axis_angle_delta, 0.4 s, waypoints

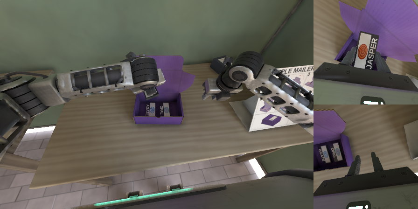R 408 -277 952, 34 -4 -94, -11 -99 0, 32. L 471 -21 986, 60 -5 -80, 18 -96 19, 56. Base. Head -8 53. Camera 114 -10 1326, 60 -8 -79, -13 -99 0

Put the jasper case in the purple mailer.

right position: 0.0 0.0 0.0
left position: -0.2 -4.2 -11.5; rotation: 0.48 0.35 -0.81 23.5; gripper: 5.0
base: 0.0 0.0 0.0
